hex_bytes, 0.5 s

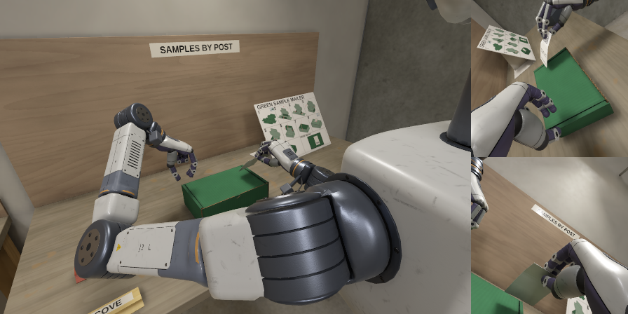R 67 333 699, -55 44 71, -26 -90 35, 0, tips 16 43 123, 22 52 125, 5 53 125, -12 48 120, -28 50 109. L -178 354 634, 0 100 0, -81 0 -58, 24, tips 15 -27 125, 24 -67 125, 6 -66 125, -10 -40 66, -21 -39 60. Base. Camera 508, -2 43 90, 100 5 0

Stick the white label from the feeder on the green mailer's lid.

C838D29B67FB71E868FFF800800800800800800800800800800800800800800800800800800800800800BF7800800800800800800800800800800800800800800800800800800
